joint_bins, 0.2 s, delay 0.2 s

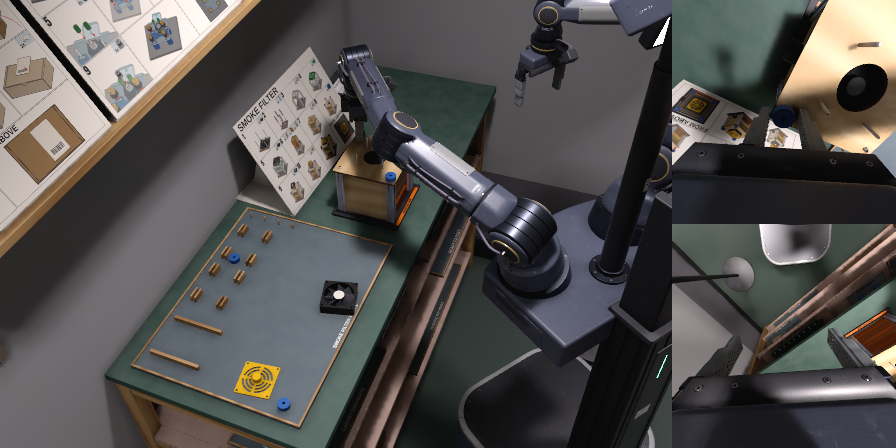R joints -23 10 10 99 -19 83 38, 362 -105 328, 0 0 -100, 0 100 0, 110. L joints 13 65 49 40 -62 93 73, 660 229 172, 0 0 -100, -84 55 0, 36. Torso joints 579. Base. Camera -674 1019 1345, 64 -33 -70, -52 -85 -7

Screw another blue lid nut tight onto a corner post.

128 128 128 128 128 128 128 255 124 126 116 126 138 126 207 83 128 128 128 128
